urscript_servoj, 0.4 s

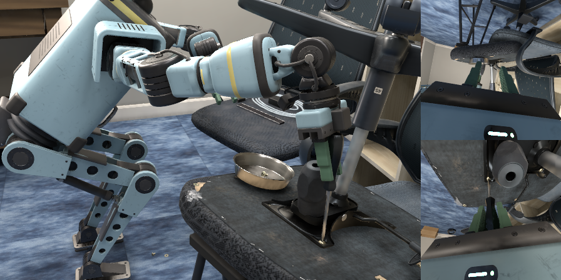R joints 35 99 23 52 77 -90 18, 409 -842 801, 11 -33 -94, 82 56 -10, 27. L joints 118 6 -84 111 57 -42 23, 418 -225 706, 4 -87 -50, 100 5 0, 40. Torso joints 123. Camera -22 -1484 1227, 27 86 -44, 96 -29 1
servoj([0.6086, 1.7295, 0.3963, 0.9095, 1.3447, -1.5628, 0.3086]) # right
rq_move(193) # right
servoj([2.0672, 0.1032, -1.4604, 1.9332, 0.9900, -0.7401, 0.4065]) # left
rq_move(161) # left
set_torso([0.123])

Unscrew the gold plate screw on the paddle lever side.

servoj([0.6100, 1.7146, 0.4132, 0.8437, 1.4432, -1.5512, -0.2209]) # right
rq_move(255) # right
servoj([2.0681, 0.1012, -1.4605, 1.9304, 0.9918, -0.7403, 0.4055]) # left
